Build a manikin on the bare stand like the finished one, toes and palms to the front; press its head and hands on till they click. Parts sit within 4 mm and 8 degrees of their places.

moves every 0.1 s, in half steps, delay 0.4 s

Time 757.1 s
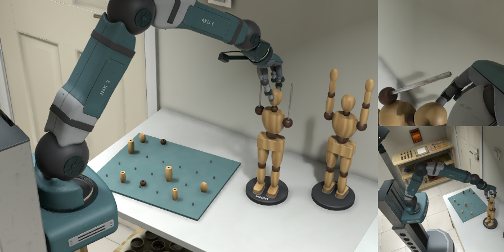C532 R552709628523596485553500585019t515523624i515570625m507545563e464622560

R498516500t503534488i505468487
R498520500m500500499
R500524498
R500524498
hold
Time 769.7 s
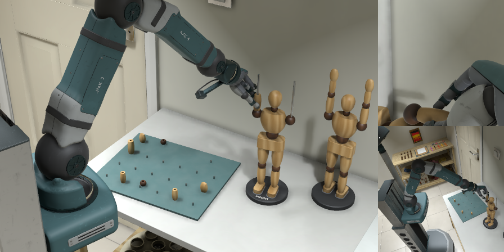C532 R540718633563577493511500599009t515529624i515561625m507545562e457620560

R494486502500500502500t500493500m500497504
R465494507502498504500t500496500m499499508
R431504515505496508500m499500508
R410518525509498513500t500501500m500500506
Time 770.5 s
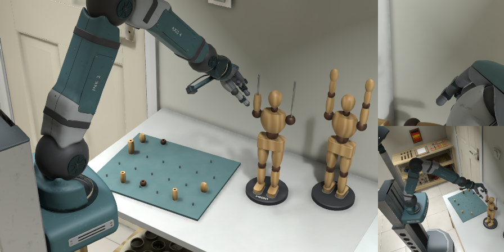C532 R531716635560580496510498600024t515520625i515573626m506543571e453617559

R408546543514508529500
R408548545512510529500
R408550547512510531500
R410552545510512531500
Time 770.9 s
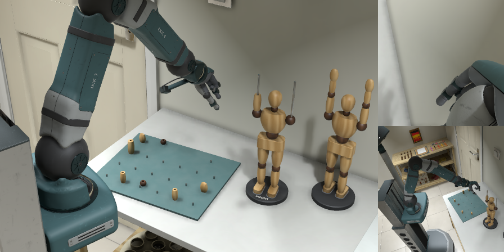C532 R511724643546589502514491599023t515521625i515573626m506543574e449617561

R412552545508512531500
R412554545508512531500
R412556545508514531500
R412558543506514531500
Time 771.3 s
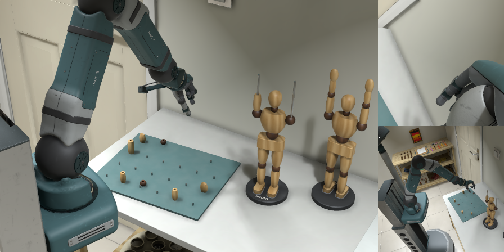C532 R492735652526596507523487596023t515521625i515573626m506543574e448620568

R414560544504514530500
R419564542504514528500
R421568542502514526500
R425574538502512526500
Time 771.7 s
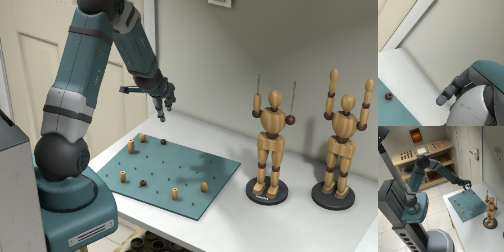C532 R474746661505599510535488593023t515521625i515573626m506543574e446625578

R431578535500512522500
R448578524501510516500
R465570515501506510500
R483542507
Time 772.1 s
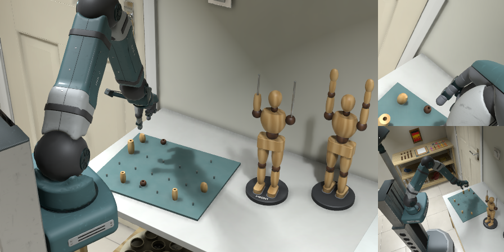C532 R457760670487598512546495589023t515521625i515573626m506543574e443634590

R494516504
R500500500500500500500
hold
hold
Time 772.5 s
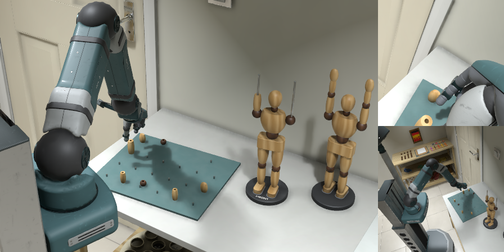C532 R447775675477596514551500586023t515521625i515573626m506543574e440646600

R500522498t500506500i500494500
R500544498
R500550500t500505500i500494500
R500540500t500505500i500494500
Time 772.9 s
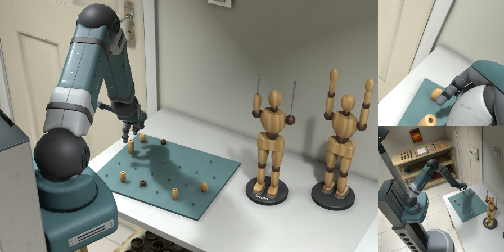C532 R447776675477596514551500586023t515521625i515573626m506543574e440648601

R500524500t500505500i500494500
Rt500505500i500493500
Rt500502500i500498500
Rt500504498i501495498
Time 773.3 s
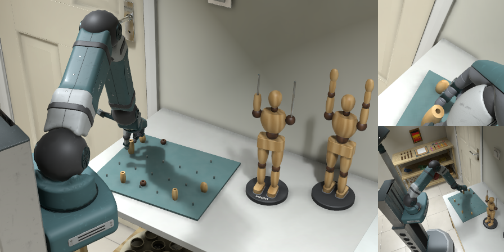C532 R447784675477596514551500586014t516527625i516567626m506543574e440653604

Rt500508497i501491497m500500497
hold
Rt501508498m500500497
Rm500500497
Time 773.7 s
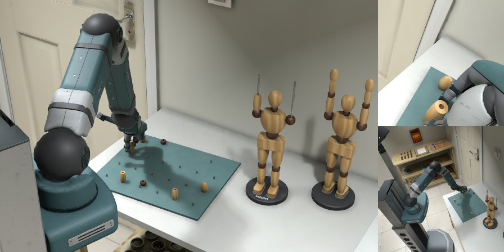C532 R447786675477596514551500586009t516529625i515563626m506543574e440656606

R500496498m500500497
R500478498m500500497
R500454500
R502424498500502500500m500500497
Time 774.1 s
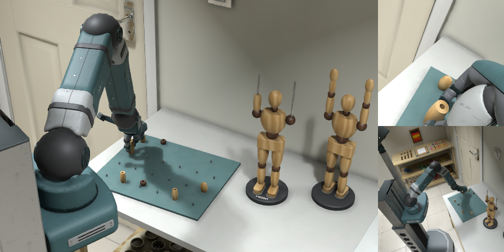C532 R447786675477596514551500586008t515530624i515562625m506543571e440656606

R506400496
R512386495500502500500
R517384491500504500500m500500497
R525388488500506500500
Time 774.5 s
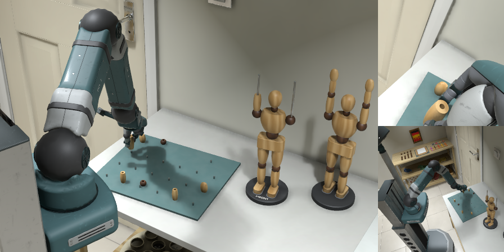C532 R447779675477596514551500586008t515530624i515562625m506544568e440652604

R535390485498508500500
R544394481498510500500t500508498m500501499
R552398478500510500500
R560404473500512500500
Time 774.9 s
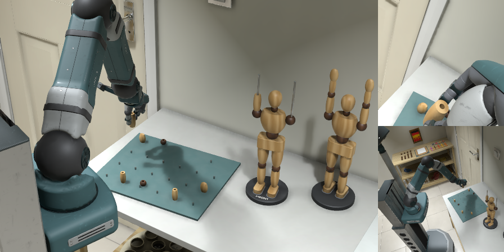C532 R450756674477596515553500585008t515530624i515562625m507544564e439636593

R567410469500514500500
R575416466500516500500
R581422464498518500500
R587430461498520500500
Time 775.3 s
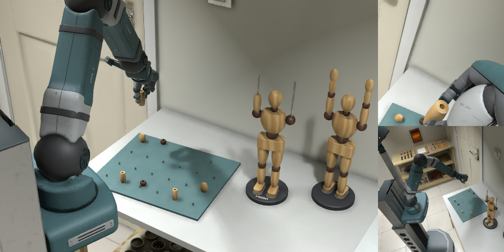C532 R459735669478596517559500581009t515530624i515562626m507545563e439623578

R591436459500520500500
R596442457500520500500
R598448455500520500500
R602452454500522500500
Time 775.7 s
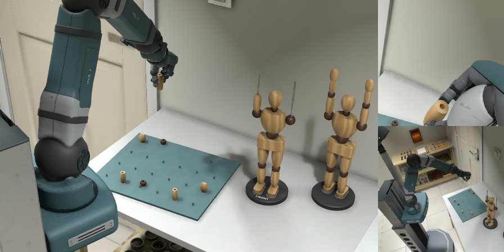C532 R474717662480596519568500573009t515530624i515562626m507545563e440616565

R602456454500522500500
R604456454500520500500
R602456452498520500500
R602458452498520500500
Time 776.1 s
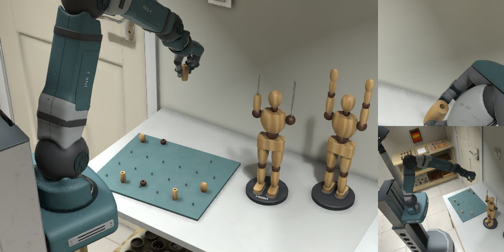C532 R493706654483596522579500562009t515530624i515562626m507545563e441613557

R604458452500520498500
R604462452500520498500
R604462450500520500500
R604466450500520500500
